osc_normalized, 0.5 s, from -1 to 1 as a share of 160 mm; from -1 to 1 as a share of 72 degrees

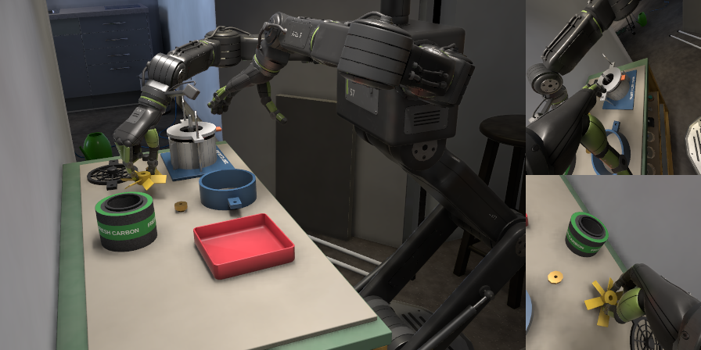R 615 8 67, 0 -1 -100, 87 49 -1, 12, tips 17 27 125, 15 64 125, 7 45 63, -10 44 55, -22 42 50. L 368 11 151, 0 -2 -100, -57 82 -1, 96, tips 15 36 106, 21 -130 107, 4 -130 108, -13 -131 104, -31 -124 85. Base. Camera 672 1103 486, -26 -89 -38, -95 30 -4

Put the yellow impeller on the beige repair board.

[0.000, 0.002, -0.208, -0.001, -0.002, 0.009, 1.00, -0.014, -0.086, 0.040, -0.022, 0.086, 0.047, 0.000, 0.000, -0.007, 0.000, 0.000, 0.000, 0.000, 0.000, 0.000, -0.002, -0.001, 0.001, 0.000, 0.000, 0.000, -1.00, 0.000, 0.000, 0.000, 0.000, 0.000, 0.000, 0.000, 0.000, 0.000, 0.000, 0.000, 0.000, 0.000, 0.000, 0.000, 0.000, 0.000, 0.000]
